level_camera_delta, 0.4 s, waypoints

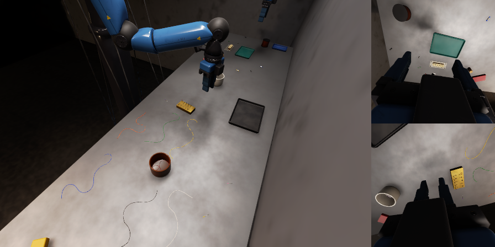R 115 437 600, 0 100 0, -68 1 -74, 26. L 496 339 1203, 0 100 0, -47 0 -88, 94. Base. Camera 1399, 3 75 66, 100 -4 0

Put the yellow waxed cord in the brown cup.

R443508361499535500500 L500500500 B500500500
